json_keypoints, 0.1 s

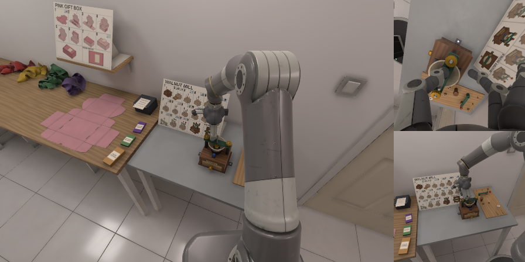R 652 38 187, 0 0 -100, 100 -5 0, 44, tips 0 -37 177, 30 125 157, 0 30 178, -30 125 157. Base. Camera 19 152 900, 67 -4 -74, -6 -100 0
{"arm": {"points": [651.5, 37.7, 307.1, 620.0, 39.7, 187.1, 683.4, 36.7, 187.2], "thumb": [0.0, -36.6, 176.6], "index": [30.3, 124.6, 156.8], "middle": [0.0, 30.2, 177.9], "ring": [-30.3, 124.6, 156.9]}, "base": [0.0, 0.0, 0.000]}

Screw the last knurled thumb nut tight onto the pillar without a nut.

{"arm": {"points": [646.5, 60.5, 307.0, 616.4, 57.0, 187.0, 676.7, 63.8, 187.0], "thumb": [0.0, -33.2, 176.0], "index": [30.3, 124.2, 157.3], "middle": [0.0, 30.3, 177.9], "ring": [-30.3, 124.6, 157.0]}, "base": [0.2, 0.0, 0.000]}
